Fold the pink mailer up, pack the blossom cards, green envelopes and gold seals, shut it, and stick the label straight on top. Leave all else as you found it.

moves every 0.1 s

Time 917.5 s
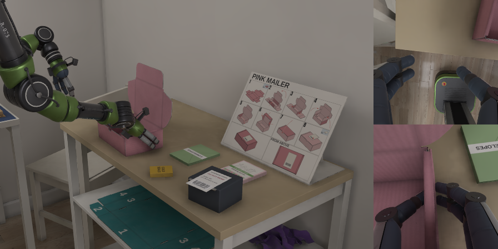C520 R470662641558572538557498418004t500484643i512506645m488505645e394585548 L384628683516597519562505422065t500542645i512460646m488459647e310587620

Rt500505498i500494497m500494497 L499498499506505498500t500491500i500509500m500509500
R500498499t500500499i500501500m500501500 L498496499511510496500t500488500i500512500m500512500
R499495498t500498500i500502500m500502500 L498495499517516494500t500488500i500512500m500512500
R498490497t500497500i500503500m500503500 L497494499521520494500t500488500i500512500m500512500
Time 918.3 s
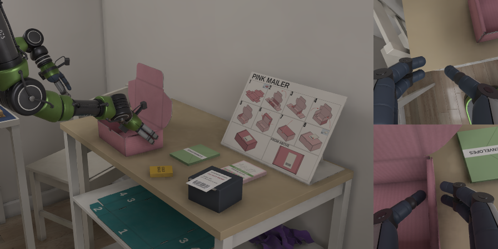C520 R468654639559572537555498417029t500473644i512519646m488519646e389586543 L383625684538581545531534411026t500521644i512478645m488478646e301588610

R485469500502502498500t500486501i500518500m500519500 L497494501522523497500t500501501i500500501m500501501
R485473509505500496500t500496500i500510500 L497494501521523499500t500496499i500503500m500503499
R486478517507498495500i500505500m500505500 L497494501521523500500t500490497i500508498m500508498
R486483520507498495500t500501500 L498494501521523500500t500503501i500500501m500499501
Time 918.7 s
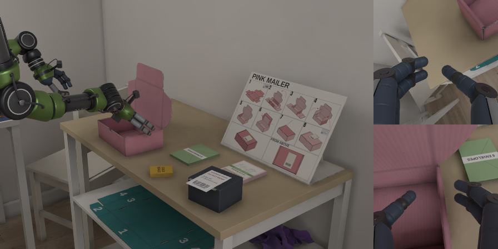C520 R463644641562568540554500416059t500460645i512537647m488537646e385587539 L383622684554567551507557418017t500516643i512482645m488482645e297588605

R487491516505498496500 L497494501521523500500
R488500511 L497494502521523501500
R493508505 L497494501520523502500
R497513501 L498493501520523503500
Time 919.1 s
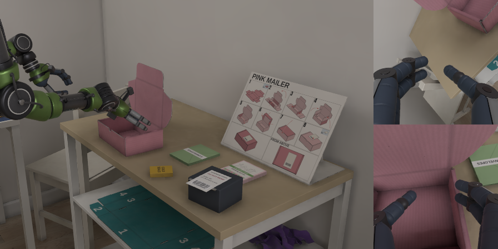C520 R459643646563564543556501417060t500461645i512538647m488537647e384587539 L382620685568554549485576437025t500521645i512480647m488479647e295587601

R499514499 L498493502520523504500
R499516499 L498493502521523505500
R499520499 L498494502521524505500
R499522498m500502502 L499494503521524506500
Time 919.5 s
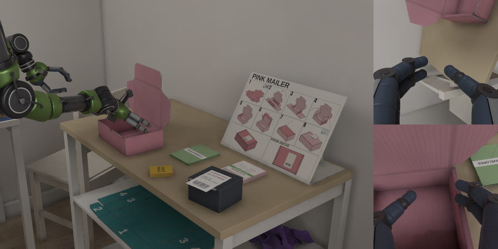C520 R459645647565562543555500417059t500461645i512538647m488537644e385587541 L381617686578547540466587465025t500522645i512480647m488479647e294587600

R498522498 L500494504520524507500
R498519498 L502494504520524508500
R498503498m500503504 L502494504521525509500
R499485497501500506500 L502493504521525510500
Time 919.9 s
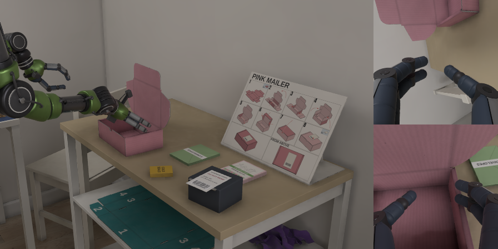C520 R459645647566562542555498417059t500461645i512538647m488537645e385587541 L381615686585546527452588501025t500522645i512480647m488479647e295587601

R503473491503505509500m500503504 L501493504521525511500
R509464484504512511500 L500491503521526511500
R517471471503518514500m500499499 L498491501522526511500
R527480460502522516500m500498498 L497490500522527512500
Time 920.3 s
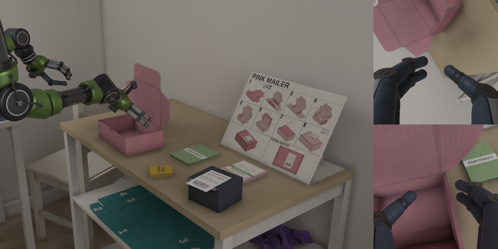C520 R462636642562570536545506411061t500461645i512538647m488540648e383588537 L381613688584553512447575540025t500522645i512480647m488479647e297588603

R535492454502524517500 L498491501522527513500
R539500453502525518500 L500492502522527515500
R541504453502525518500 L501493503522527516500
R541504453501525518500 L501492502522527516500
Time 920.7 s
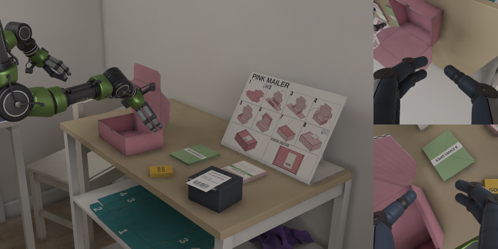C520 R475635625553582521514515402060t500461645i512538647m488538647e385587537 L381610688575566501455550574025t500522645i512480647m488479647e299588607

R540504452501525518500 L500491501521527516500
R540504452501525518500 L499491501522527517500
R540504452501525517500 L499491501522527518500
R540505452501525517500 L500492501522528519500
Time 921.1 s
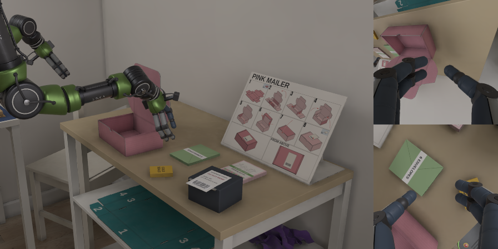C520 R490637608537592508480516403060t500461645i512538647m488538647e393586540 L381607689559581498477519595025t500522645i512480647m488479647e301588610

R540505452501525518500 L500492501521527520500
R540505452502525518500 L500492501521527521500
R541505452502524518500 L500492500522527521500
R539505453501524517500 L500492499521526521500
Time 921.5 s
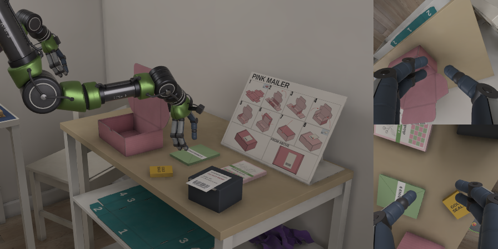C520 R505639591516599501448510415060t500461645i512538647m488538647e407582542 L381605690536593504510492599025t500522645i512480647m488479647e304588612

R534503459501521515500 L500493499518523519500
R526502467500516511500 L500494500514518515500
R515501481500509507500 L499497500508510509500
R505499492500504503500 L498499500504504504500
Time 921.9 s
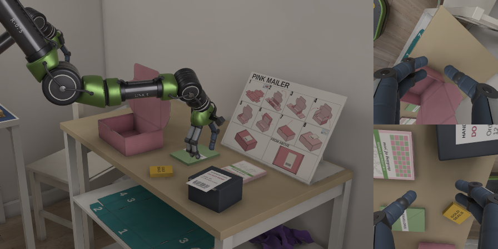C520 R515641578500600500430501428060t500461645i512538647m488538647e420577541 L381603690518597516536478591025t500522645i512480647m488479647e305588613

hold
R498499500
hold
L499499500
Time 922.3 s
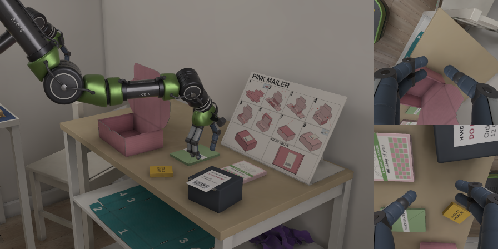C520 R515641578500600500430500429060t500461645i512538647m488538647e420576541 L380603690518597517537478590025t500522645i512480647m488479647e304588613

hold
hold
R499499500
L498499500
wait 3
Rt500496500i500504500m500503500
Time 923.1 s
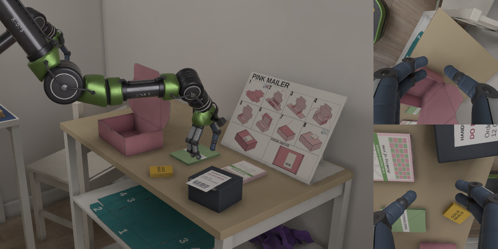C520 R516641578500600500430500429060t500461645i512538647m488538647e420576542 L380603690518597517537478590025t500522645i512480647m488479647e304588613

Rt500480501i500520501m500520501
Rt500459495i500543495m500543495
Rt500449486i500555485m500555485
Rt500457482i500542483m500542483
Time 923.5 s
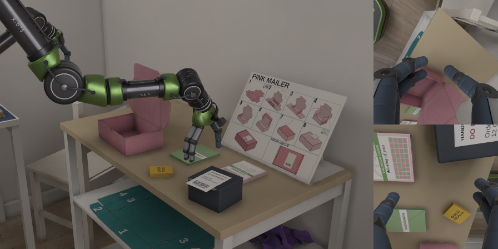C520 R516641578500600500430500429126t500424642i512576644m488576644e420576542 L380603690518597517537478590025t500522645i512480647m488479647e304588613

R499499500t500474485i500526484m500526484
Rt500487491
Ri500506496
hold
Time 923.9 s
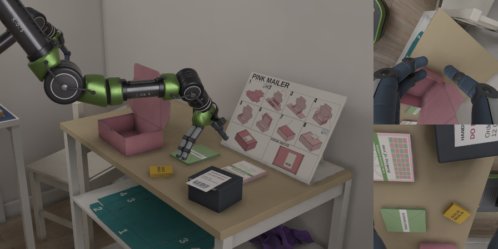C520 R516641578500600500430500429126t500397627i512600630m488600630e420576542 L380603690518597517537478590025t500522645i512480647m488479647e304588613

B502501499
B510503496
B521505492
R501500502 B532508488
